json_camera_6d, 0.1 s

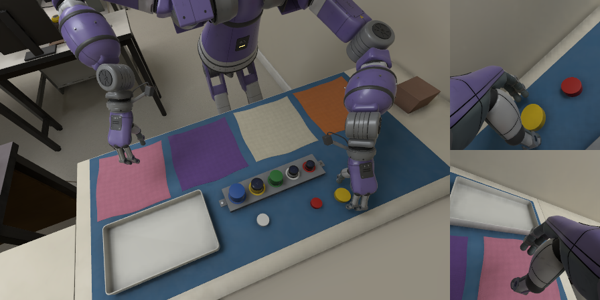R -272 3 662, 9 53 84, -19 84 -51, 50, tips 15 14 125, 24 79 126, 6 79 126, -10 40 66. L 368 130 644, 9 53 84, -15 -83 54, 65, tips 15 -7 124, 24 -87 125, 6 -87 125, -10 -40 66. Base. Camera 674, -9 -53 -84
{"right": {"position": [-0.272, 0.003, 0.662], "rotation": [0.977, 0.112, -0.180, -0.190, 0.839, -0.511], "gripper": 0.050, "thumb": [0.015, 0.014, 0.125], "index": [0.024, 0.079, 0.126], "middle": [0.006, 0.079, 0.126], "ring": [-0.010, 0.040, 0.066]}, "left": {"position": [0.368, 0.130, 0.644], "rotation": [-0.985, 0.174, -0.007, -0.150, -0.829, 0.538], "gripper": 0.065, "thumb": [0.015, -0.007, 0.124], "index": [0.024, -0.087, 0.125], "middle": [0.006, -0.087, 0.125], "ring": [-0.010, -0.040, 0.066]}, "base": [0.000, 0.000, 0.000]}

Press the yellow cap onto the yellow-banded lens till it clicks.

{"right": {"position": [-0.272, 0.003, 0.662], "rotation": [0.977, 0.112, -0.180, -0.191, 0.839, -0.510], "gripper": 0.050, "thumb": [0.015, 0.014, 0.125], "index": [0.024, 0.079, 0.126], "middle": [0.006, 0.079, 0.126], "ring": [-0.010, 0.041, 0.066]}, "left": {"position": [0.368, 0.137, 0.654], "rotation": [-0.983, 0.181, -0.012, -0.159, -0.828, 0.538], "gripper": 0.066, "thumb": [0.015, -0.006, 0.124], "index": [0.024, -0.087, 0.125], "middle": [0.006, -0.087, 0.125], "ring": [-0.010, -0.040, 0.066]}, "base": [0.000, 0.000, 0.000]}
